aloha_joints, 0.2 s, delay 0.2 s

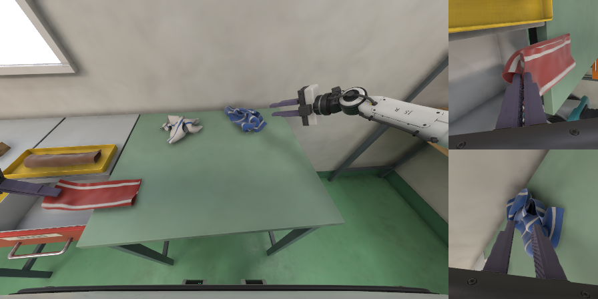R joints 84 51 -96 75 -49 27 40, 693 -212 958, 61 61 -50, -36 -36 -86, 27. L joints 54 72 -70 33 138 -107 -37, 362 533 871, 6 -80 -60, 5 -60 80, 3. Torso joints 347. Base. Head 0 48. Camera 149 0 1314, 67 0 -74, 0 -100 0
[0.944, 1.260, -1.228, 0.572, 2.417, -1.870, -0.649, 0.03, 1.464, 0.895, -1.671, 1.309, -0.855, 0.473, 0.703, 0.21, 0.347, 0.000, 0.000, 0.000, -0.001, 0.839]

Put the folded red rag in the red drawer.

[0.986, 1.240, -1.241, 0.492, 2.297, -1.842, -0.711, 0.00, 1.464, 0.895, -1.671, 1.309, -0.855, 0.473, 0.703, 0.21, 0.347, 0.000, 0.000, 0.000, -0.001, 0.840]
